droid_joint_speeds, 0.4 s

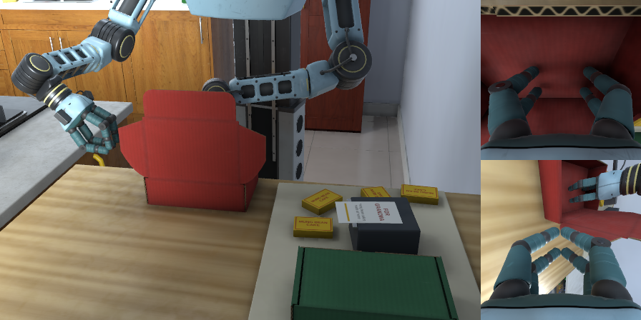R joints 37 12 -14 61 63 -99 -92, 520 -110 148, -17 68 -71, -17 69 70, 1, tips 18 -9 129, 19 7 129, -19 8 129, -19 -8 129. L joints 27 26 -65 97 24 -83 -16, 408 91 21, 20 5 -98, -24 97 0, 63, tips 19 40 131, 19 -39 131, -19 -39 131, -19 40 131. Torso joints 867. Base. Camera 1336 633 616, -80 -41 -44, -44 90 -3

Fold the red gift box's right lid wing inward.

[-0.13, -0.02, -0.02, 0.21, -0.01, 0.01, 0.11, 1.00, 0.000, 0.006, -0.002, 0.000, -0.005, 0.000, 0.000, -0.003, 0.002, 0.000, 0.007, 0.000, 0.00, 0.00, 0.00, 0.00, 0.00, 0.00, 0.00, 0.41, 0.000, 0.000, 0.000, 0.000, -0.003, 0.001, 0.000, 0.000, 0.000, 0.000, 0.000, 0.000, 0.000, 0.000, 0.000, 0.000]
